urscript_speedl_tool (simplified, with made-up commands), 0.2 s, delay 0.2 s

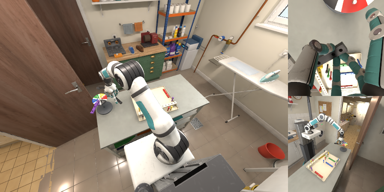R -290 709 579, 0 100 0, 68 0 73, 16, tips 0 -17 146, 89 -29 145, 8 13 145, -8 13 146, -89 -29 145. Base. Camera 933, 0 78 63, 100 0 0

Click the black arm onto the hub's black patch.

speedl(in_tool([0.113, -0.161, -0.005, 0.00, 0.01, -0.19]), a=5)
rq_move(233)
set_thumb([0.000, 0.000, 0.000])
set_index([0.000, 0.000, 0.000])
set_middle([0.000, 0.000, 0.000])
set_ring([0.000, 0.000, 0.000])
set_little([0.000, 0.000, 0.000])
set_base([0.000, 0.000, 0.00])
